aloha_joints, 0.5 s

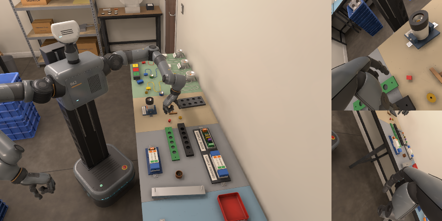R joints 64 119 -84 118 137 -39 -91, 445 -444 149, 31 -17 -94, 29 95 -8, 17, tips 17 23 123, 26 69 125, 6 44 75, -13 40 66. L joints 17 85 -18 116 103 -85 -93, 460 368 138, 26 23 -94, 49 81 33, 53, tips 17 1 124, 28 -93 125, 6 -44 75, -13 -40 67. Torso joints 654. Base. Camera 1154 -430 1050, -52 55 -65, 72 69 0
[0.302, 1.485, -0.322, 2.018, 1.801, -1.479, -1.617, 0.55, 0.017, 0.001, 0.124, 0.028, -0.093, 0.125, 0.006, -0.044, 0.075, -0.013, -0.040, 0.067, 1.117, 2.081, -1.472, 2.066, 2.385, -0.687, -1.596, 0.18, 0.017, 0.023, 0.123, 0.026, 0.069, 0.125, 0.006, 0.044, 0.075, -0.013, 0.040, 0.066, 0.654, 0.000, 0.000, 0.000]

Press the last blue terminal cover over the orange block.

[0.296, 1.490, -0.318, 2.020, 1.804, -1.476, -1.620, 0.55, 0.017, 0.001, 0.124, 0.027, -0.094, 0.125, 0.006, -0.044, 0.075, -0.013, -0.040, 0.066, 1.117, 2.078, -1.471, 2.067, 2.382, -0.685, -1.592, 0.18, 0.017, 0.023, 0.123, 0.026, 0.069, 0.125, 0.006, 0.044, 0.075, -0.013, 0.040, 0.066, 0.654, -0.016, -0.001, 0.145]
